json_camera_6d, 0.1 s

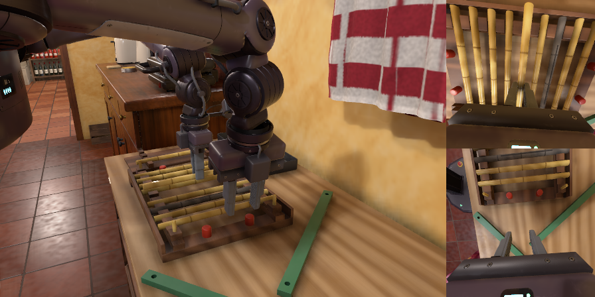R 33 94 570, -4 86 51, 92 -17 36, 37. L -63 62 848, 3 94 35, 40 31 -86, 13. Base. Camera 430, -3 -94 -35
{"right": {"position": [0.033, 0.094, 0.570], "rotation": [-0.398, -0.486, 0.778, 0.916, -0.171, 0.362], "gripper": 0.037}, "left": {"position": [-0.063, 0.062, 0.848], "rotation": [0.914, -0.167, 0.369, 0.404, 0.311, -0.861], "gripper": 0.013}, "base": [0.000, 0.000, 0.000]}

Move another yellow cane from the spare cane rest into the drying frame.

{"right": {"position": [0.033, 0.094, 0.570], "rotation": [-0.398, -0.487, 0.778, 0.916, -0.170, 0.362], "gripper": 0.037}, "left": {"position": [-0.063, 0.076, 0.853], "rotation": [0.915, -0.161, 0.371, 0.404, 0.308, -0.862], "gripper": 0.000}, "base": [0.000, 0.000, 0.000]}
